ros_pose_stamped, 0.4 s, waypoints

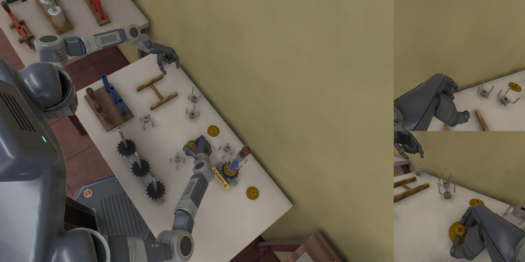R 493 128 742, -31 45 -84, 83 56 0, 17, tips 17 24 106, 17 68 107, 6 43 74, -10 41 66, -21 39 59. L 498 462 873, 15 -56 -82, -97 -26 0, 32, tips 15 -14 125, 15 -80 125, 6 -44 75, -10 -40 66, -22 -39 59. Base. Camera 255 -244 1946, 22 33 -92, 94 -33 10
right_pose: {position: {x: 0.4930, y: 0.1283, z: 0.7422}, orientation: {x: -0.451, y: -0.847, z: -0.131, w: 0.250}}
right_gripper: {position: 0.0167}
right_thumb: {thumb_x: 0.0169, thumb_y: 0.0238, thumb_z: 0.1063}
right_index: {index_x: 0.0173, index_y: 0.0677, index_z: 0.1075}
right_middle: {middle_x: 0.0063, middle_y: 0.0433, middle_z: 0.0740}
right_ring: {ring_x: -0.0097, ring_y: 0.0407, ring_z: 0.0656}
right_little: {little_x: -0.0213, little_y: 0.0387, little_z: 0.0593}
left_pose: {position: {x: 0.4980, y: 0.4625, z: 0.8725}, orientation: {x: 0.756, y: -0.581, z: 0.239, w: 0.184}}
left_gripper: {position: 0.0323}
left_thumb: {thumb_x: 0.0153, thumb_y: -0.0143, thumb_z: 0.1246}
left_index: {index_x: 0.0152, index_y: -0.0795, index_z: 0.1253}
left_middle: {middle_x: 0.0061, middle_y: -0.0438, middle_z: 0.0747}
left_ring: {ring_x: -0.0099, ring_y: -0.0405, ring_z: 0.0659}
left_little: {little_x: -0.0216, little_y: -0.0389, little_z: 0.0590}
base: {forward: 0.0000, left: 0.0000, turn_left: 0.000}

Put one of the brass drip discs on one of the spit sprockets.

right_pose: {position: {x: 0.4926, y: 0.1281, z: 0.7414}, orientation: {x: -0.447, y: -0.849, z: -0.130, w: 0.251}}
right_gripper: {position: 0.0093}
right_thumb: {thumb_x: 0.0168, thumb_y: 0.0292, thumb_z: 0.1063}
right_index: {index_x: 0.0175, index_y: 0.0628, index_z: 0.1077}
right_middle: {middle_x: 0.0064, middle_y: 0.0441, middle_z: 0.0732}
right_ring: {ring_x: -0.0097, ring_y: 0.0407, ring_z: 0.0649}
right_little: {little_x: -0.0211, little_y: 0.0386, little_z: 0.0592}
left_pose: {position: {x: 0.4980, y: 0.4618, z: 0.8717}, orientation: {x: 0.756, y: -0.582, z: 0.239, w: 0.183}}
left_gripper: {position: 0.0327}
left_thumb: {thumb_x: 0.0154, thumb_y: -0.0148, thumb_z: 0.1246}
left_index: {index_x: 0.0153, index_y: -0.0797, index_z: 0.1253}
left_middle: {middle_x: 0.0061, middle_y: -0.0438, middle_z: 0.0746}
left_ring: {ring_x: -0.0099, ring_y: -0.0405, ring_z: 0.0661}
left_little: {little_x: -0.0214, little_y: -0.0390, little_z: 0.0587}
base: {forward: 0.0002, left: -0.0004, turn_left: 0.000}
